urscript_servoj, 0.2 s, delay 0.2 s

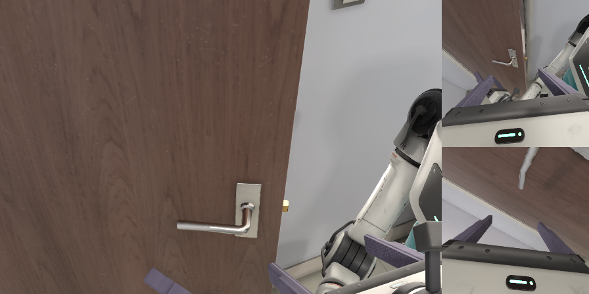R joints 30 -16 -53 77 -82 -98 -40, 559 -67 980, 74 -67 9, -18 -32 -93, 128. L joints 73 36 -25 127 -78 89 10, 346 29 1158, 18 -79 -59, -98 -21 -3, 128. Torso joints 306. Camera 525 364 1696, -10 -72 -69, -99 14 0
servoj([0.5305, -0.2864, -0.9176, 1.3515, -1.4391, -1.7099, -0.7007]) # right
rq_move(1) # right
servoj([1.2718, 0.6196, -0.4350, 2.2212, -1.3685, 1.5513, 0.1794]) # left
rq_move(0) # left
set_torso([0.306])

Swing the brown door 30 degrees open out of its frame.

halt
